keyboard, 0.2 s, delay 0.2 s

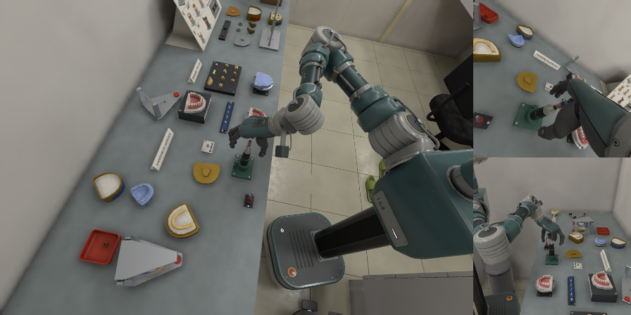R 92 569 358, 0 100 0, -93 0 37, 76, tips 15 1 124, 24 92 126, 7 92 125, -10 40 66, -22 39 59. Base. Camera 693, 9 87 49, 99 -10 0

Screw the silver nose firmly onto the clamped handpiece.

> a3 r1 w1
